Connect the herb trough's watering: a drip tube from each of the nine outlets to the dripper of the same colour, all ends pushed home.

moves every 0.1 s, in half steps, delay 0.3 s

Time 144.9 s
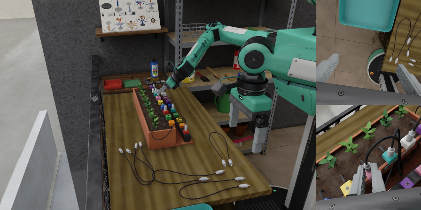C526 R498650590432570521529500596012e585576650 L555594391500600500479500598110e643553358

R503534505
R504548507
R504544507
R504538507e490500490
R503518504e495494495
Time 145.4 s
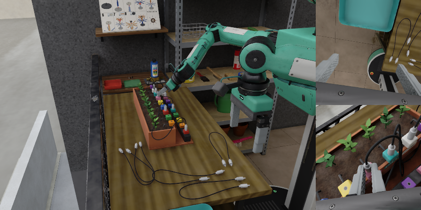C526 R498653590430569521529500596012e585578650 L556594391500600500479500598110e643553358

R502498500e497492496
R504494499
hold
R504494499500500500500
hold
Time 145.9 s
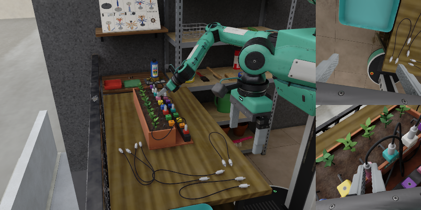C526 R498653590431569522529500596012e584577649 L555594391500600500479500598110e642553358

hold
R502496500500500500518
hold
R504498499
hold
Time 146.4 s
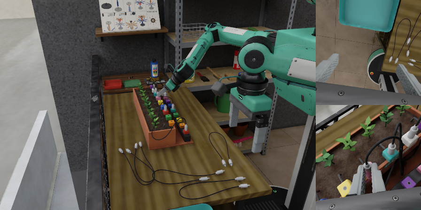C526 R498653590432570521529499596012e584577649 L555594391500600500479500598110e643553358

hold
hold
hold
hold
R519476494499498496510
R536448489500496490500
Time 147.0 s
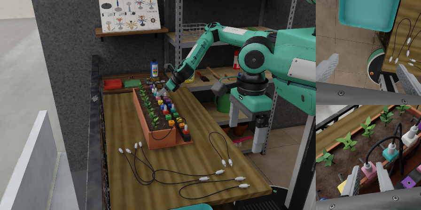C526 R498653590432570521529499596030e584577649 L555594391500600500479500598110e643553358

R541418482500494482500
R536404474501494475500e504458499
R533410452500492471500e484452483
R534428428500490471500e464452464
R540458406502490471500
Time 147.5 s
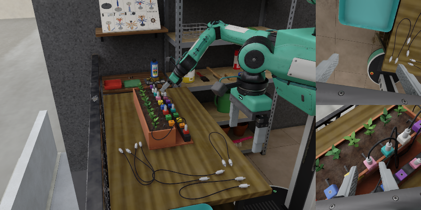C526 R505641587439577519526497596040e587574652 L555594391500600500479500598110e643553358

R546480393502492471500
R549498390500492469500
R549502390500490469500e432476418
R549500390500490471500e435474411
R549498388500490471500e438482406
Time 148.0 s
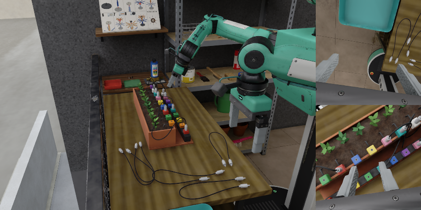C526 R515628566459590516517490598040e578563642 L555594391500600500479500598110e643553358

R549500390500492471500e445490407
R549502390500490471500e448496402
R550500392500490471500e454498401
R550500394500490471500e457506400
R550498392498492472500e463510397
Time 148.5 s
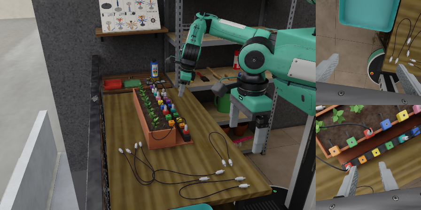C526 R527629536483597515505486599040e562558620 L555594391500600500479500598110e643553358

R550500392498492472500e468512394
R550498392500490471500
R550498392500490471500
R550498392500490471500
R550498394500492471500
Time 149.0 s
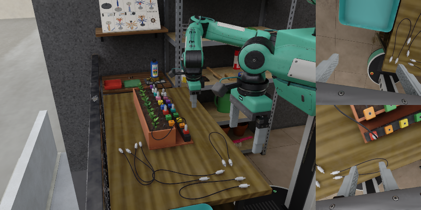C526 R540629508507599515493486599040e552559593 L555594391500600500479500598110e643553358

R548502396498492472500e497530386
R547514399498490472500
R540544416500490471500
R532574438500492471500
R523596461498492472500
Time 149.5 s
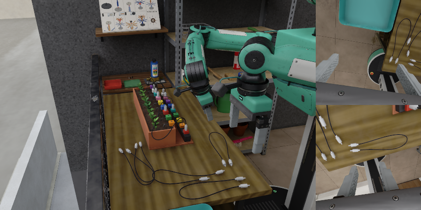C526 R552630479532593517481488598040e548566564 L555594390500600500479500598110e643553358

R517606474498492472500e516592440
R516608480501492473500e524590438
R516608480501490473500e534592436
R515602483500492478500e536586438
R513590483499494484500e539572441
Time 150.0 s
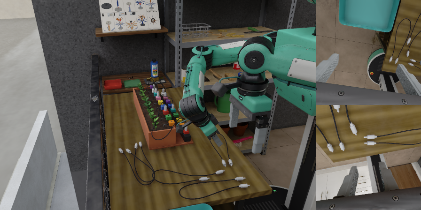C526 R559652465554582521471494596040e551585544 L555594391500600500479500598110e643552358

R510564490500496490500e535552452
R507540496499498494500e524530467
R502518502e513516481
Re506508489
hold
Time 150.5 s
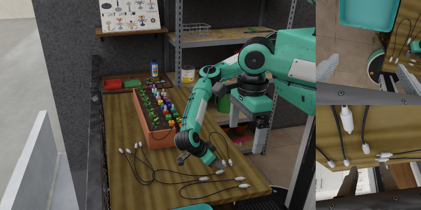C526 R562674460565571525465499594040e560605530 L555594390500600500479500598110e643553358

hold
R502496502500500500500
R502500502500500500485
R505512505
R508524509500498498500
R508532509
